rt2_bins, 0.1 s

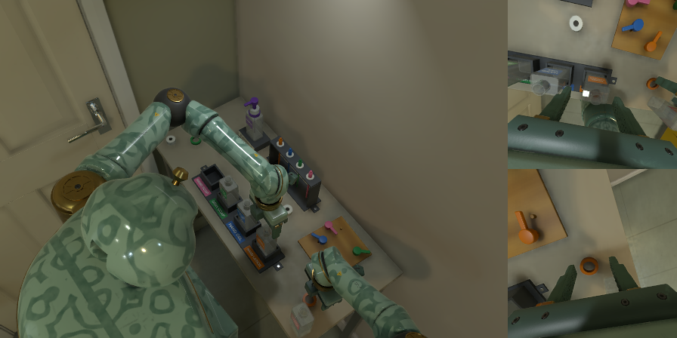R 401 -115 871, 1 0 -100, -28 -96 -1, 57. L 402 99 975, 0 0 -100, -16 -99 0, 71. Base. Camera 20 -302 2025, 37 44 -82, 76 -65 -1

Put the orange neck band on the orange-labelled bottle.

0 125 132 128 128 128 138 124 141 140 131 128 128 115 184 128 128 128
